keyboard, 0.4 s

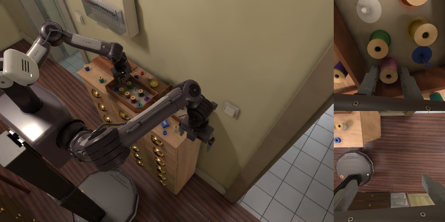R 91 808 410, 0 100 0, 81 0 -59, 110. L -290 1046 949, -7 99 12, -89 0 -45, 37. Base. Camera 1087, -2 83 56, 100 2 0

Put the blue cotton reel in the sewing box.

L> a1 r18
